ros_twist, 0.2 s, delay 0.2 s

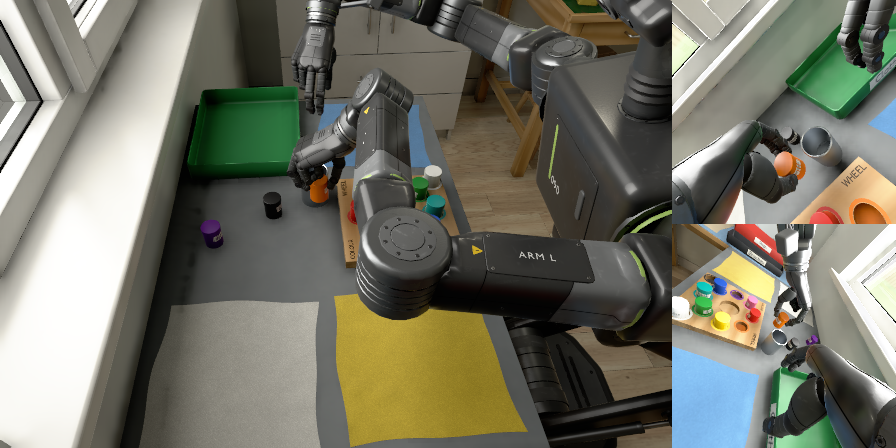R 490 -360 142, 0 0 -100, 26 97 0, 78, tips 15 0 124, 24 93 126, 6 94 126, -10 40 66, -21 39 59. L 496 -139 99, 0 0 -100, -99 15 0, 27, tips 15 -25 124, 24 -68 125, 6 -68 126, -10 -43 56, -22 -42 51. Base. Camera 476 502 687, -1 -67 -74, -100 1 0

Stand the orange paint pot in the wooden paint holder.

right_twist: {linear: {x: 0.000, y: 0.000, z: 0.000}, angular: {x: 0.00, y: 0.00, z: 0.00}}
right_gripper: {position: 0.078}
right_thumb: {thumb_x: 0.000, thumb_y: 0.000, thumb_z: 0.000}
right_index: {index_x: 0.000, index_y: 0.000, index_z: 0.000}
right_middle: {middle_x: 0.000, middle_y: 0.000, middle_z: 0.000}
right_ring: {ring_x: 0.000, ring_y: 0.000, ring_z: 0.000}
right_little: {little_x: 0.000, little_y: 0.000, little_z: 0.000}
left_twist: {linear: {x: -0.123, y: -0.041, z: -0.001}, angular: {x: 0.00, y: -0.01, z: -0.70}}
left_gripper: {position: 0.012}
left_thumb: {thumb_x: 0.000, thumb_y: 0.000, thumb_z: 0.000}
left_index: {index_x: 0.000, index_y: 0.000, index_z: 0.000}
left_middle: {middle_x: 0.000, middle_y: 0.000, middle_z: 0.000}
left_ring: {ring_x: 0.000, ring_y: 0.000, ring_z: 0.000}
left_little: {little_x: 0.000, little_y: 0.000, little_z: 0.000}
cmd_vel: {linear: {x: 0.000, y: 0.000}, angular: {z: 0.00}}
